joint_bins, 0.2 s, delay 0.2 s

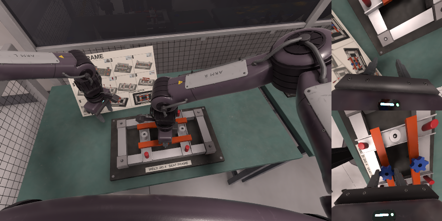R joints 93 5 -119 94 -61 1 -93, 404 18 95, 0 0 -100, 100 3 0, 40. L joints 102 42 -133 89 -55 9 -153, 508 290 101, 0 0 -100, -94 33 0, 53. Torso joints 880. Base. Head 3 56. Camera 128 5 709, 56 2 -83, 4 -100 0

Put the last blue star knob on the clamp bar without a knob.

117 133 141 126 116 119 201 70 128 128 128 128 128 128 128 122 128 128 128 128 128 128
